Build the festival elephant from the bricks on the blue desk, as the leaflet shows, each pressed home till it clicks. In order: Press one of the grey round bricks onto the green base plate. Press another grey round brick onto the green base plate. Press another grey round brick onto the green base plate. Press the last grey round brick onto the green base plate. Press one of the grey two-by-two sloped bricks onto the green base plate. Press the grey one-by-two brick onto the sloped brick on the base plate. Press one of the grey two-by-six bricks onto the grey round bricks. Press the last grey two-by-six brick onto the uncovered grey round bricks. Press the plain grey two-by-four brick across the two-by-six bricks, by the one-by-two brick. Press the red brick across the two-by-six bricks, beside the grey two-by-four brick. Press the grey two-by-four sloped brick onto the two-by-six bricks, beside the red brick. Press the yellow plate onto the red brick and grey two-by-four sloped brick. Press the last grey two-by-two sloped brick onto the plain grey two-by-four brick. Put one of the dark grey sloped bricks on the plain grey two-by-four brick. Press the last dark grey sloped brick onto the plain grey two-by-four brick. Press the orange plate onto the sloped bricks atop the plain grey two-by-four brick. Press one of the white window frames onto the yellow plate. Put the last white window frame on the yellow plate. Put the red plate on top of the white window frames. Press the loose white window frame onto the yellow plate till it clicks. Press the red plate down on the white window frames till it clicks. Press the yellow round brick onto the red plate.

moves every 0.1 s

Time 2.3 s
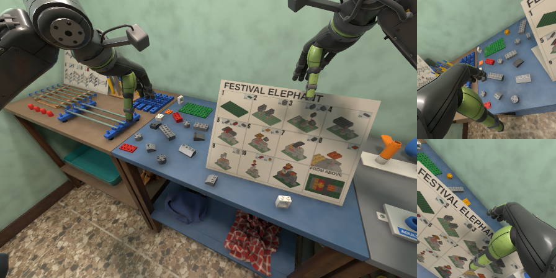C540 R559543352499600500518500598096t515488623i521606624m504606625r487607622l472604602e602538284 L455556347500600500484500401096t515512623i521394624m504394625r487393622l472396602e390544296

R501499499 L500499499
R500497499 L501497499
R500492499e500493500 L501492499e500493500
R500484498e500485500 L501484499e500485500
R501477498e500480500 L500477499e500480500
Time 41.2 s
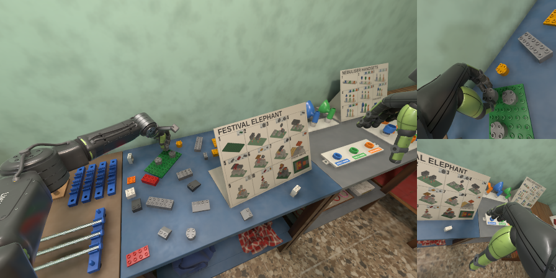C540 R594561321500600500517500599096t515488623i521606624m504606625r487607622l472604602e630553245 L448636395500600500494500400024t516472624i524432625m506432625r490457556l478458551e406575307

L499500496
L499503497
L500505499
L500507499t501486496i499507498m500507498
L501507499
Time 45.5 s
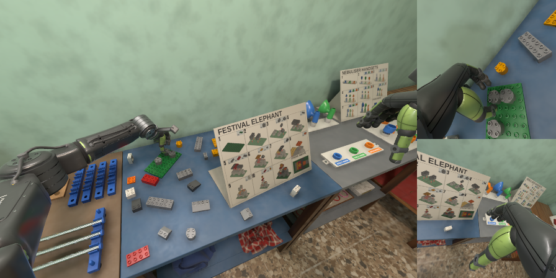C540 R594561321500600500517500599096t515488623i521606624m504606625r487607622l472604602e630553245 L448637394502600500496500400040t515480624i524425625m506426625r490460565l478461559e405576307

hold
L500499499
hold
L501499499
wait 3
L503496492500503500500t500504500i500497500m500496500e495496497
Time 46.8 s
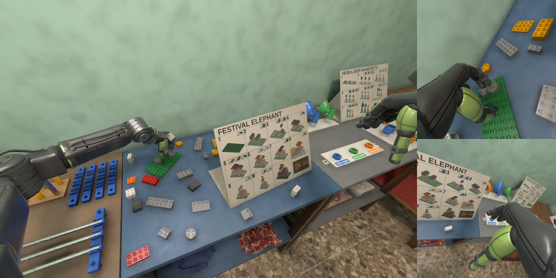C540 R594561321500600500517500599096t515488623i521606624m504606625r487607622l472604602e630553245 L455632379502600500472500404047t515484624i524422625m507422625r490460566l478461559e396573301

L515487462500519500500
L515489462500519500500
L515491462500519500500
L515493462499518500500
L515496461499518500500e491494492
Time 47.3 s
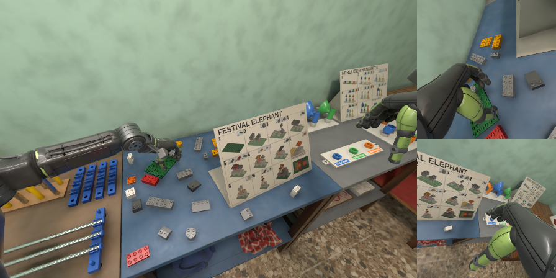C540 R594561321500600500517500599096t515488623i521606624m504606625r487607622l472604602e630553245 L463627359501600499441500419047t515484624i524422625m507422625r490460566l478461559e388571295

L515498462500519500500
L515499462500519500500
L515500462500518500500
L514502462499518500500
L514502462499519500500
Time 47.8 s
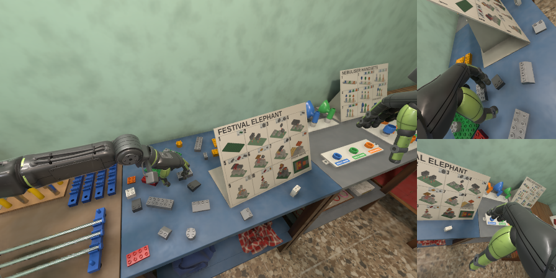C540 R594561321500600500517500599096t515488623i521606624m504606625r487607622l472604602e630553245 L471627339500600499417500444047t515484624i524422625m507422625r490460566l478461559e385569291

L515502462500519500500
L515501462500518500500
L515501462500518500500
L515502462500518500500
L515503462500518500500e503501504
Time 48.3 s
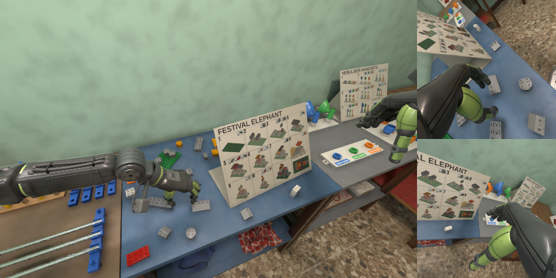C540 R594561321500600500517500599096t515488623i521606624m504606625r487607622l472604602e630553246 L479629319500600500403500475047t515484624i524422625m507422625r490460566l478461559e384571290

L514504463500518500500e505501506
L513506466500517500500
L511509470500514500500
L508511479500510500500
L505512487500506499500
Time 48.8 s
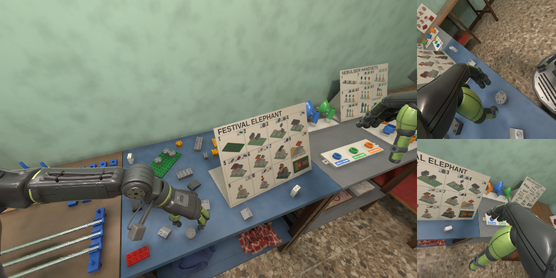C540 R594561321500600500517500599096t515488623i521606624m504606625r487607622l472604602e630553246 L485633304500600500400500501047t515484624i524422625m507422625r490460566l478461559e387573293

L502507495
L499502498
L499499499
hold
L500501499
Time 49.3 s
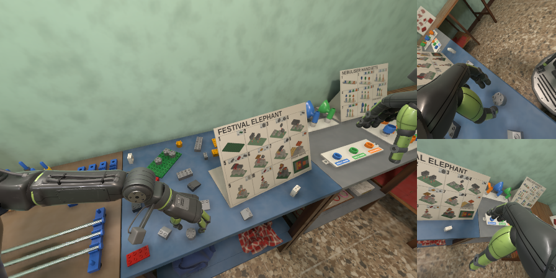C540 R594561321500600500517500599096t515488623i521606624m504606625r487607622l472604602e630553246 L485635303500600500400500502047t515484624i524422625m507422625r490460566l478461559e388574293

L498507499499500501500
L497514498
L498517498
L499516499
L499513499
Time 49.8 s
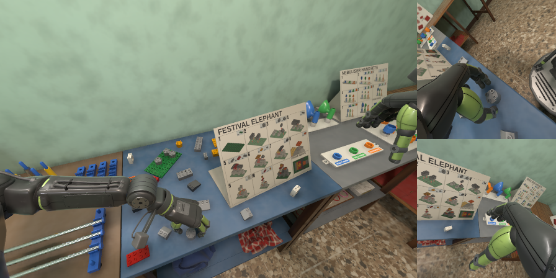C540 R594561321500600500517500599096t515488623i521606624m504606625r487607622l472604602e630553246 L484642303499600499400499502047t515484624i524422625m507422625r490460566l478461559e389577293

L499509499
L499506500
L499503499
L500501499
hold
hold
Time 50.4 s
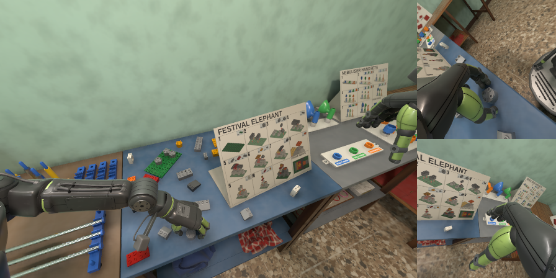C540 R594561321500600500517500599096t515488623i521606624m504606625r487607622l472604602e630553246 L484645303499600499400499502047t515484624i524422625m507422625r490460566l478461559e389579293

hold
Lt500488500i500512500m500511500
hold
Lt500493500i500507500m500508500
Lt501493499i499502499m500502499r500500499
Lt502483495i499507497m499506497r500500497l501500498
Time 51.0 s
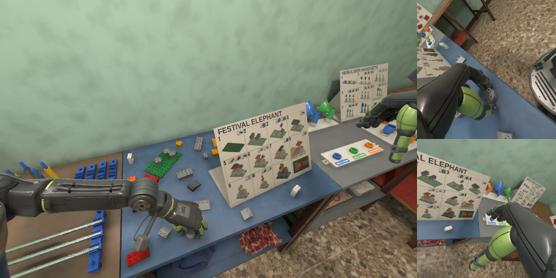C540 R594561321500600500517500599096t515488623i521606624m504606625r487607622l472604602e630553246 L484645303499600499400499502028t515475624i524432625m507431625r490460566l478461559e389579293

Lt503473490i498513496m499512495
L499494499t502475492r500500497l501499497
L499485499i498514497m500512496r500500497
L496477505500498500500t501477492i498513496l500500498
L491473516500493500500t501479493i499512497m500511497r500500497l500500498
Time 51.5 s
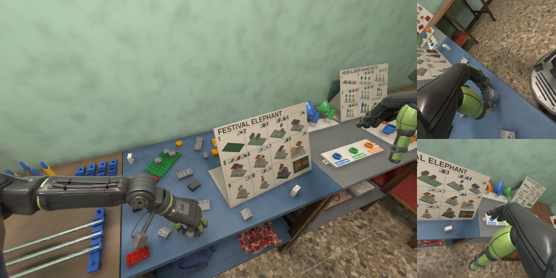C540 R594561321500600500517500599096t515488623i521606624m504606625r487607622l472604602e630553246 L484640304499600500400499500024t515471624i523433625m506432624r490460561l479460556e388576292

L486477527500488500500t501481494i499510497m500510497l500500498
L483484535500484500500t501483495i499509497m500509497r500499497l500499498
L481490539500482500500t501485496i499508498m500508497l500499498
L480493540500482500500t501486496i499507498m500507497r500499498l500499498e494491495
L480495539501482500500t501487497m500507498l500499498e496492497
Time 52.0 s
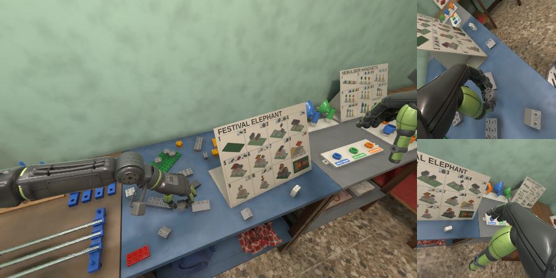C540 R594561321500600500517500599096t515488623i521606624m504606625r487607622l472604602e630553246 L475632322500600499404499472024t515472624i524433625m506432625r490459557l478459552e384571289

L480496540501482500500m500506498r499499499
L480496539500482500500r499499499
L481495539500482500500
L481495539501483500500
L480495540501482500500
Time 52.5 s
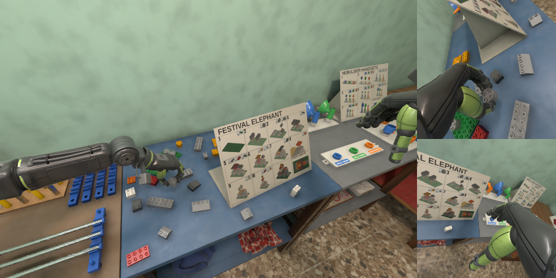C540 R594561321500600500517500599096t515488623i521606624m504606625r487607622l472604602e630553246 L465630344500600499418499442025t515472624i524434625m506432625r490458556l478458551e383569289

L480495539501482500500t501487496i499506499r500499499
L481495539501482500500
L481497539501482500500
L481499539500482500500e510499512
L482503537500483500500
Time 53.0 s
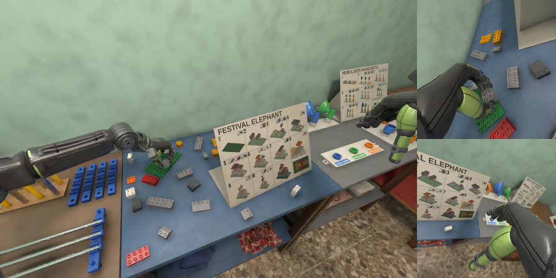C540 R594561321500600500517500599096t515488623i521606624m504606625r487607622l472604602e630553245 L454629366500600499442500419025t515472624i524433625m506432625r490457556l478458551e387569294

L484508533501486501500
L488514523501489501500
L493516512501494500500
L497512504501498500500
L499505500
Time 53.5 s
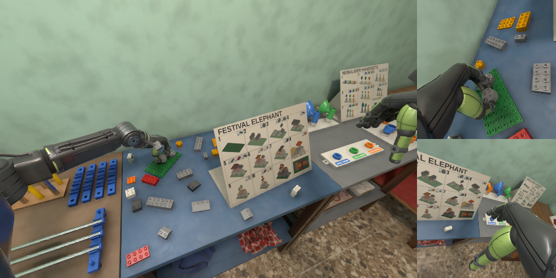C540 R594561321500600500517500599096t515488623i521606624m504606625r487607622l472604602e630553245 L449636377500600500456500410025t515472624i524433625m506432625r490457556l478458551e391572297

hold
hold
hold
L500503498499498499500
L500507497
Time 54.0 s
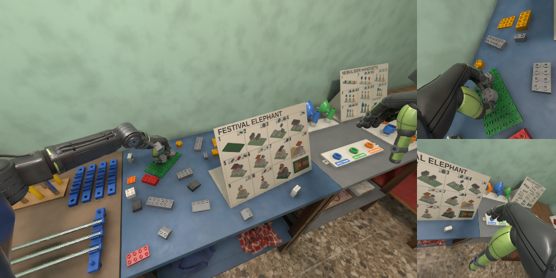C540 R594561321500600500517500599096t515488623i521606624m504606625r487607622l472604602e630553245 L449637376501600499457500410025t515472624i524433625m506432625r490457556l478458551e391573297

L500508498
L500508499500499500500
L499506499
L499505499
L499504499
